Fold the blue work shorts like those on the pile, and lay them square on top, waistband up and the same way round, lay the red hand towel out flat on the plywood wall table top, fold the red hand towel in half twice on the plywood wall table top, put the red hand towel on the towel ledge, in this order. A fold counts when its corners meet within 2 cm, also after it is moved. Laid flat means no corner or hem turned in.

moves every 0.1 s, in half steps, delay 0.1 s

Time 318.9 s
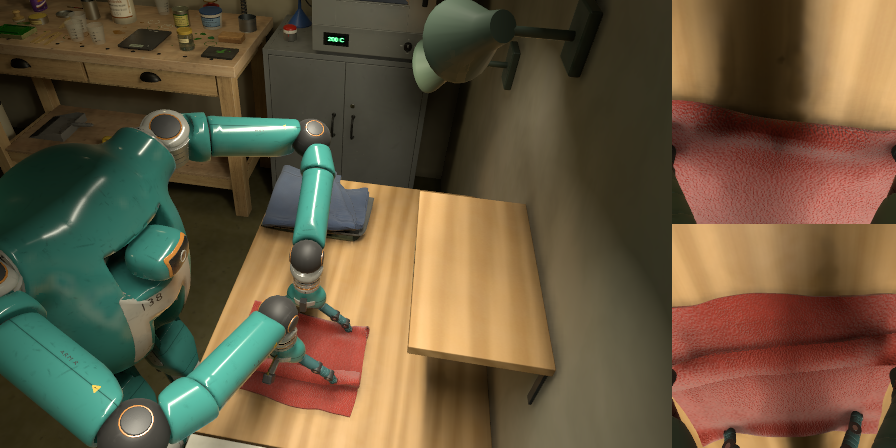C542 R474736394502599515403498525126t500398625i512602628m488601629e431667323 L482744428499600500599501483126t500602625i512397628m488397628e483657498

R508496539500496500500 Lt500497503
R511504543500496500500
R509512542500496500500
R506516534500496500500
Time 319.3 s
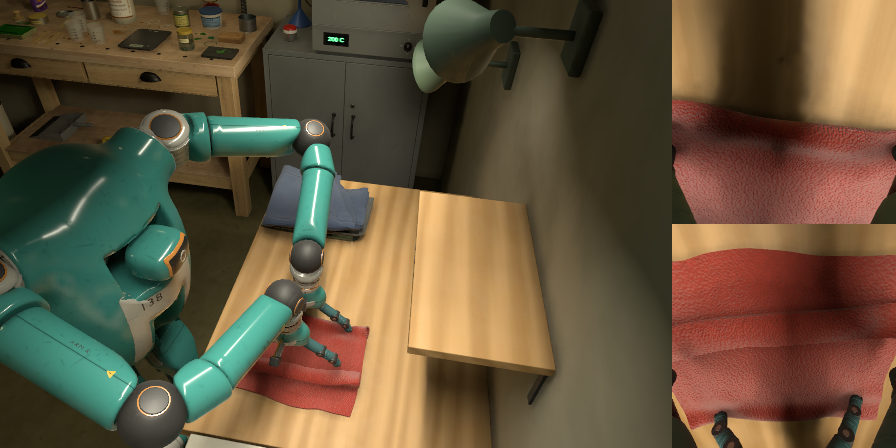C542 R476735403501599515402498522126t500398625i512603628m488601629e435667330 L482744428499600500599501483126t500602625i512397628m488397628e483657498

R505522522
R504532515500498500500
R503534508
R499528502500498500500
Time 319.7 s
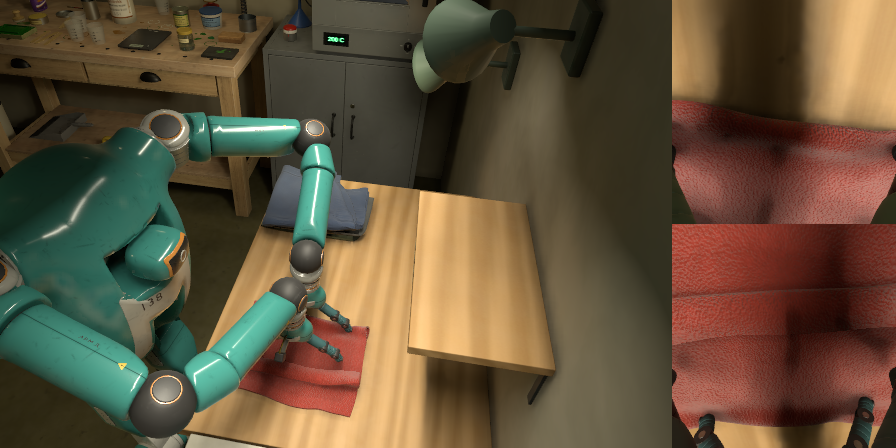C542 R477742408501599515402498520126t500398625i512603628m488601629e437671337 L482744428499600500599501483126t500602625i512397628m488397628e483657498

R501518498
Lm500500499
R500502500 Lm500501500
Lm500500499
Lm500499499
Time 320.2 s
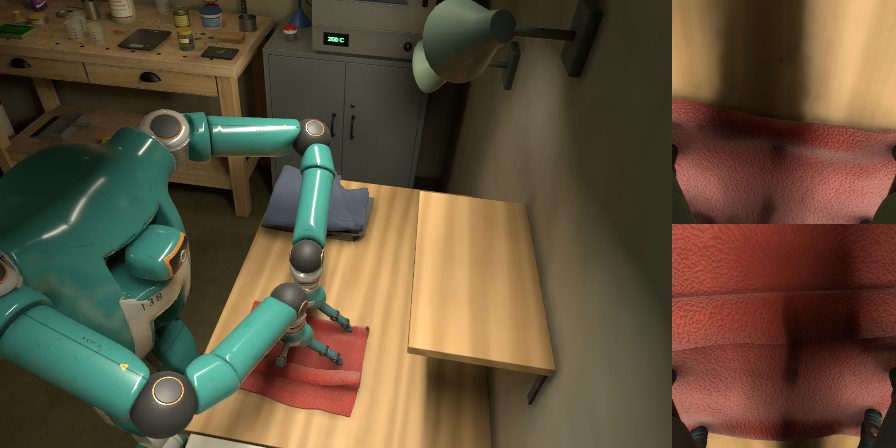C542 R477744408501599515402498519126t500398625i512603628m488601629e436672337 L482744428499600500599501483126t500602625i512398628m488399629e483657498

hold
Ri500499501 Lm500498498
R500502496 Lt500496503
R499502493 Lm500498498
R499502488500502500500
R498504486 Lt500496504
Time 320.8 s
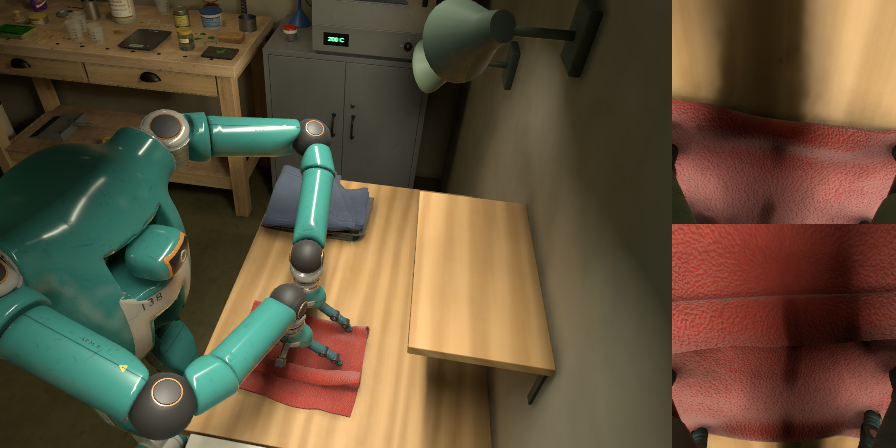C542 R476744407501599515402498519126t500398625i512603628m488601629e436672336 L482744428499600500599501483126t500602625i512397628m488398629e483657498

R499504484500502500500 Lm500498498
R499502484
R497502483500502500500 Li500500499
R497502483 Li500500499m500497498
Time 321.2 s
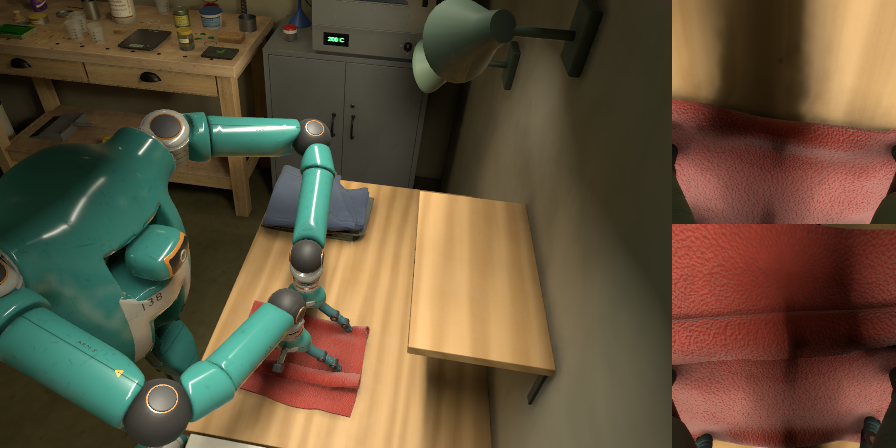C542 R476744403501599515402498521126t500398625i512603628m488601629e434672333 L482744428499600500599501483126t500602626i512397628m488398629e483657498

R497502483500502500500 Li500500499
R499502484i500498501
R499502484500502500500 Li500498498
R499502484 Lt500495503m500501500
